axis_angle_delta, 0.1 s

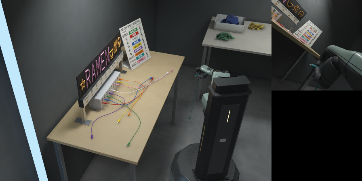R 553 -21 810, 50 43 -75, 56 51 66, 0, tips 22 45 128, 25 69 131, 8 54 76, -13 52 68. Base. Camera -1654 845 2305, 80 -11 -59, -14 -99 0

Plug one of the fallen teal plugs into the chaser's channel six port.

position: 0.0 0.0 2.4; thumb: 0.0 0.6 -0.3; index: 0.1 -0.5 -0.3; middle: 0.0 -0.1 0.0; ring: 0.0 -0.1 0.0
base: 0.0 0.0 0.0
